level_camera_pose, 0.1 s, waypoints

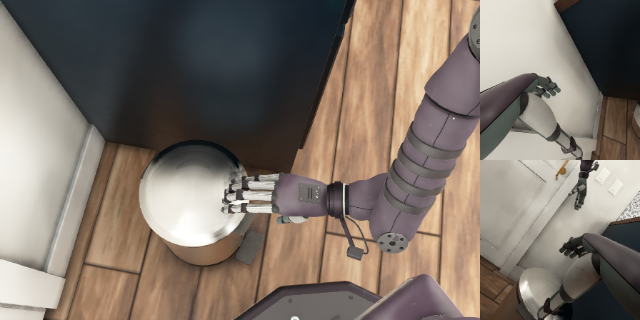R 32 893 212, -63 78 4, -78 -63 6, 114, tips 15 -25 137, 21 109 141, 4 109 140, -13 110 136, -28 111 118. L -380 589 199, 0 100 0, 57 0 -82, 114, tips 15 24 137, 21 -109 141, 4 -109 141, -13 -110 136, -28 -111 118. Camera 1389, 0 94 34, 100 0 0
R508723303437578504422437506114t500500500i500500500m500500500r500500500l500500500 L405647300500600500557500418114t500500500i500500500m500500500r500500500l500500500

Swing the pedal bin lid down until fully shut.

done
